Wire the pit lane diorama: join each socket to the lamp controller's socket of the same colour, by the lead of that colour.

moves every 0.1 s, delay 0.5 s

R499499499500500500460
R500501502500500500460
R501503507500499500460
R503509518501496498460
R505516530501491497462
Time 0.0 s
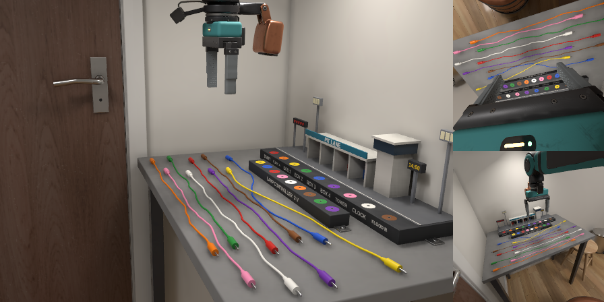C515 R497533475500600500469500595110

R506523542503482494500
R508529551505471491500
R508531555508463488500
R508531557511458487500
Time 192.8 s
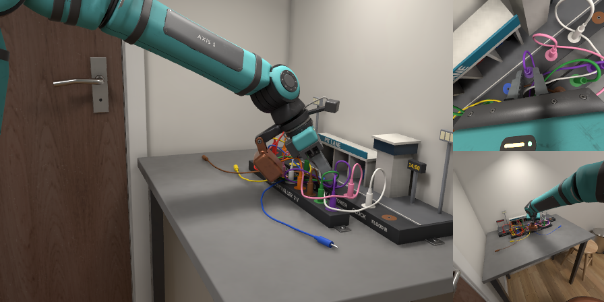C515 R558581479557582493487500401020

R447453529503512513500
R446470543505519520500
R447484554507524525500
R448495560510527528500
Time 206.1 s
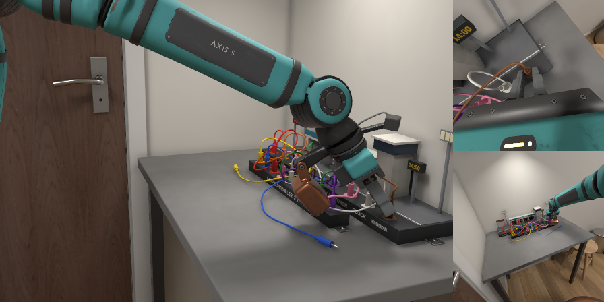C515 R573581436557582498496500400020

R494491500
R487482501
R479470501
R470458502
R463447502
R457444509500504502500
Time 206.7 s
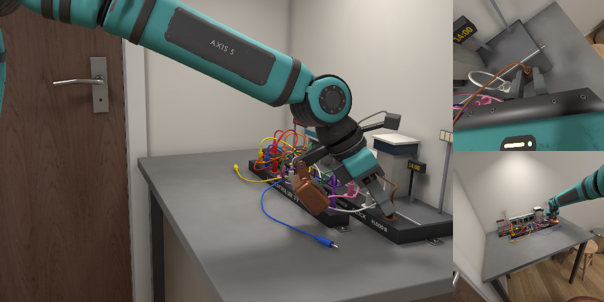C515 R573581436557582498496500400019

R453448519501509506500
R453460534502516511500
R456475547503523516500
R459488557505529521500
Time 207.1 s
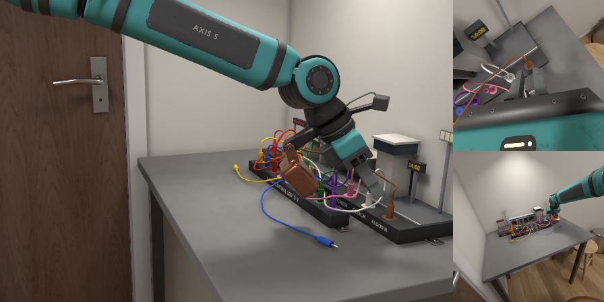C515 R566571437557582497496500400019

R462497563508533523500
R464501565510534524500
R464502567513534524500
R465502567515534523500
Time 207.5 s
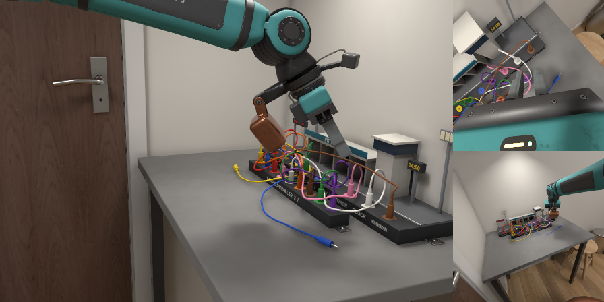C515 R551555443551586493485501401019

R465503567518534521500
R465503567520534519500
R465503567522534517500
R466503567523535515500
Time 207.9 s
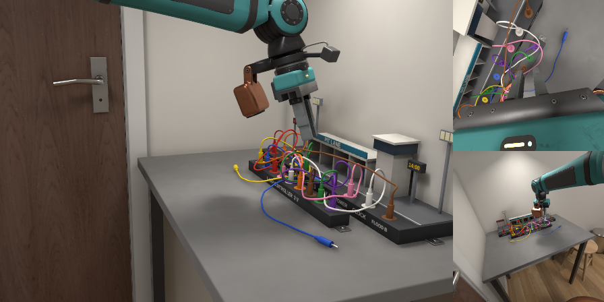C515 R539554463524596487451501413019

R467503567525535513500
R467505566526533511500
R467508565527530509500
R469518562527524507500
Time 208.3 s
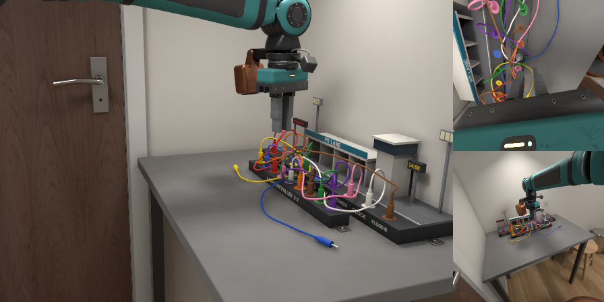C515 R528555485500600502421501438019

R471532555525517505500
R477544543521510503500
R485551529515506501500
R492547516509503501500
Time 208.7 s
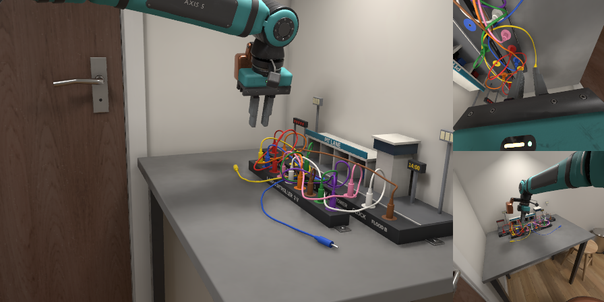C515 R517557506492595530404501472019

R496537507505501500500
R498523502
R499511500
hold
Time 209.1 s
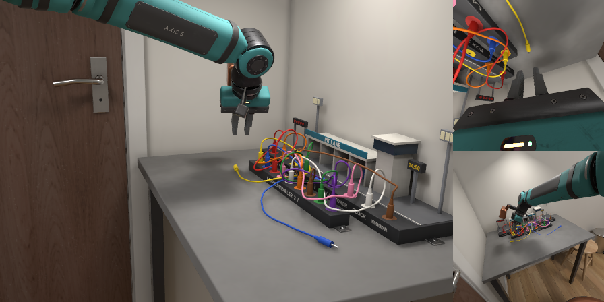C515 R508567524495584555400500490019

hold
hold
hold
hold
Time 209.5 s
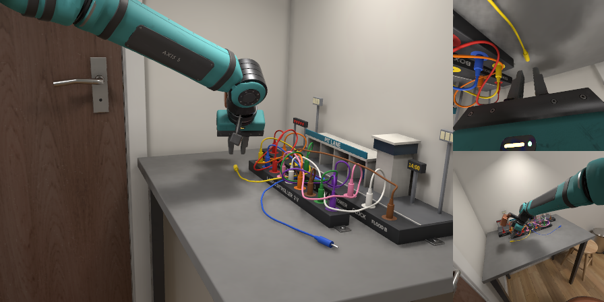C515 R507579527495580560400500492019

hold
R500499498
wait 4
R499503501505500501500
R499507503510500501500
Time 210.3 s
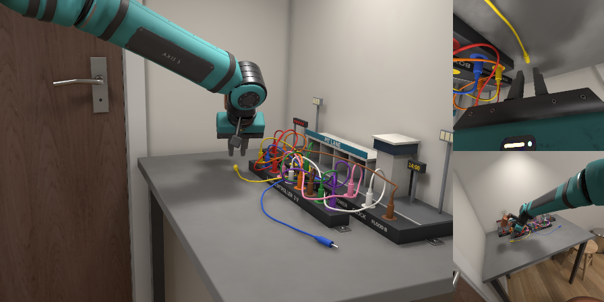C515 R507579527495580560400500492019

R499516506518500502500
R499522508524500502500
R499524505522500502500
R500520502517501501500
R500512500510501500500
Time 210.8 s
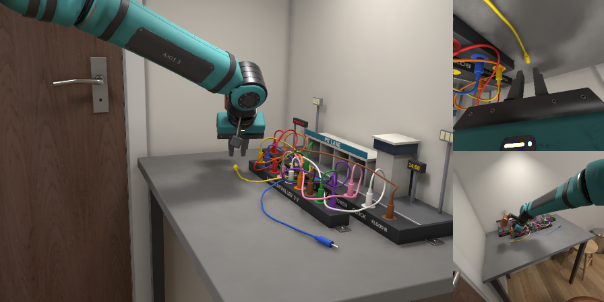C515 R507580526495579561400500492019

R500505499505500500481
hold
hold
hold
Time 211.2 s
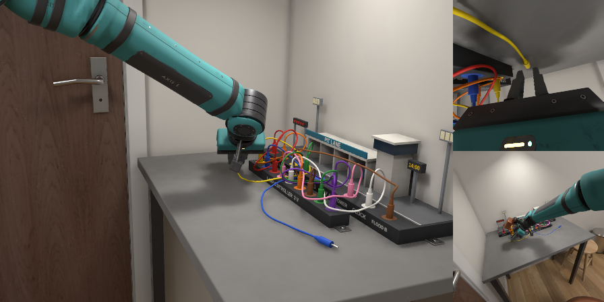C515 R507586529493564576400500491019

hold
hold
R499498500
R499493499
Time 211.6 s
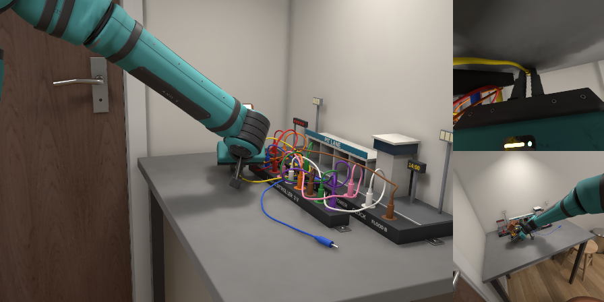C515 R507590529493557582400500492010

R499484498
R500468496
R500453494498499500500
R499443493488495498500
R499440493477489496500
R500446493469478493500
R503455493465469490500
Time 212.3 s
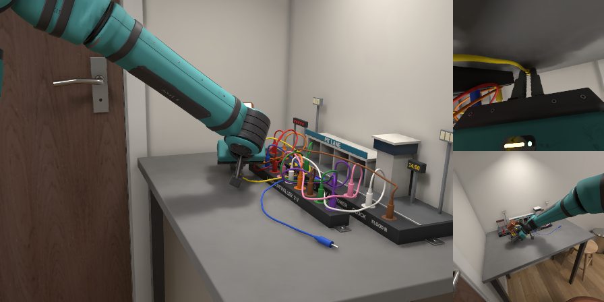C515 R507588529493557582400500492010

R508463493465462487500
R512467492466459484500
R517472492469458480500
R522476492471457477500
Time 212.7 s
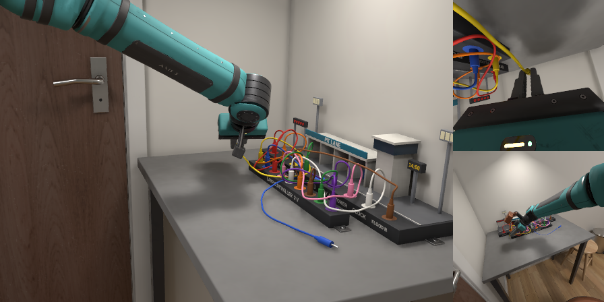C515 R507572527490565575401500487010

R527482493475457474500
R531488493478457471500
R534494494482457468500
R536498494486457467500
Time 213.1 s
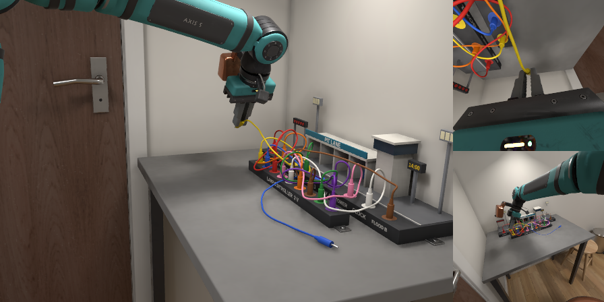C515 R509559525480590539413502450010

R538502495490459469500
R538504495494464473500
R534505496497475481500
R527505497499485489500
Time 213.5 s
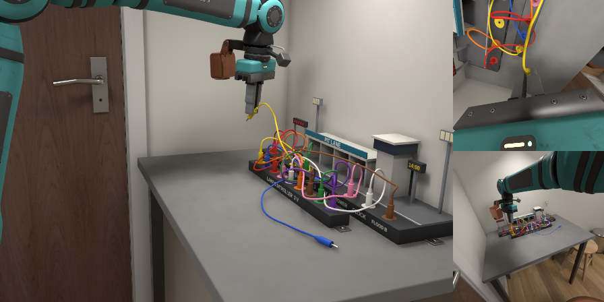C515 R517552523497600504447502415010

R516503498
R508501499
hold
hold
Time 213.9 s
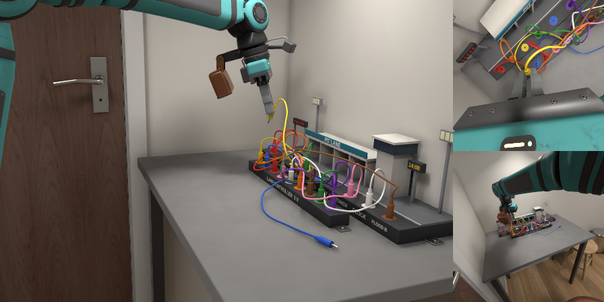C515 R529553521532595497490501401010

hold
R502501499500500498500
R504503499500500496500
R510507499501500491500
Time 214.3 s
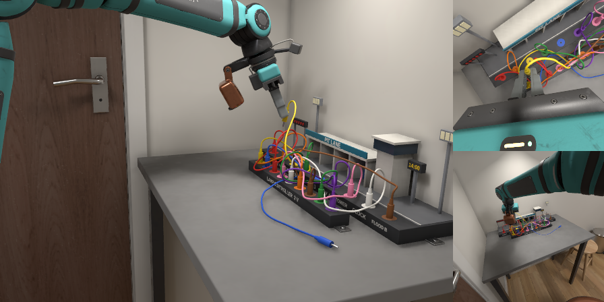C515 R536554521540591501503500400010

R514513499501500488500
R516526499501500486500
R514539499500500487500
R509549499
